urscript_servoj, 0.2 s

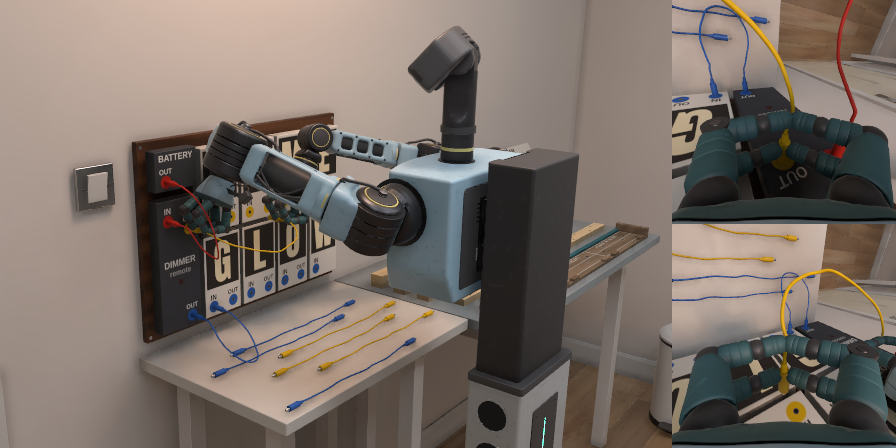R joints 84 30 -73 93 98 -77 -28, 495 8 254, 3 50 -86, 0 86 50, 0, tips 19 -4 107, 19 6 107, -19 10 106, -19 -10 106. L joints 114 21 -114 77 94 -100 -38, 551 201 262, 7 47 -88, -8 88 46, 0, tips 18 12 107, 19 0 107, -19 -9 108, -19 9 108. Torso joints 704. Base. Camera -684 1262 741, 61 -75 -27, -77 -63 1
servoj([1.4586, 0.5199, -1.2670, 1.6170, 1.7033, -1.3410, -0.4908]) # right
rq_move(255) # right
set_thumb([0.019, -0.004, 0.107]) # right
set_index([0.019, 0.006, 0.107]) # right
set_middle([-0.019, 0.010, 0.106]) # right
set_ring([-0.019, -0.010, 0.106]) # right
servoj([1.9870, 0.3712, -1.9828, 1.3459, 1.6338, -1.7513, -0.6556]) # left
rq_move(255) # left
set_thumb([0.018, 0.012, 0.107]) # left
set_index([0.019, 0.000, 0.107]) # left
set_middle([-0.019, -0.009, 0.108]) # left
set_ring([-0.019, 0.009, 0.108]) # left
set_torso([0.704])
set_base([0.000, 0.000, 0.0000])

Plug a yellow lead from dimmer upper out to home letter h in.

servoj([1.4599, 0.5222, -1.2664, 1.6242, 1.7026, -1.3411, -0.4858]) # right
set_thumb([0.019, 0.009, 0.094]) # right
set_index([0.019, -0.014, 0.087]) # right
set_middle([-0.019, -0.010, 0.087]) # right
set_ring([-0.019, 0.009, 0.087]) # right
servoj([1.9870, 0.3744, -1.9818, 1.3491, 1.6385, -1.7568, -0.6535]) # left
rq_move(229) # left
set_thumb([0.018, 0.017, 0.108]) # left
set_index([0.019, -0.016, 0.108]) # left
set_middle([-0.019, -0.016, 0.108]) # left
set_ring([-0.019, 0.016, 0.108]) # left
set_base([0.000, 0.000, -0.0001])
